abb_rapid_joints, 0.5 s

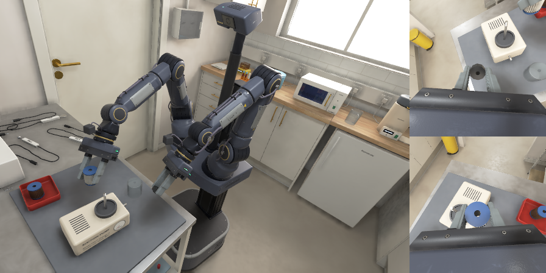R joints -48 47 -35 77 33 28 143, 631 76 192, 57 41 -71, 59 -81 0, 41. L joints -100 16 -101 123 -19 16 172, 472 235 203, 70 6 -71, -23 -92 -30, 31. Torso joints 492. Base. Camera 750 635 755, -62 -56 -55, -75 64 18
T_ROB_R: MoveAbsJ [-47.9,46.9,-34.7,77.3,32.8,28.3,143.4], vmax, fine, tool0;
T_ROB_R: g_MoveTo 40.5;
T_ROB_L: MoveAbsJ [-99.6,16.4,-100.9,122.9,-18.6,15.6,171.7], vmax, fine, tool0;
T_ROB_L: g_MoveTo 30.8;
Set_torso [492.0];
Set_base [0.0,0.0,0.0];

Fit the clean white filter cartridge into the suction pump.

T_ROB_R: MoveAbsJ [-46.8,49.9,-28.4,68.4,32.8,35.9,137.9], vmax, fine, tool0;
T_ROB_R: g_MoveTo 37.5;
T_ROB_L: g_MoveTo 0.0;
Set_base [-0.2,0.1,0.0];
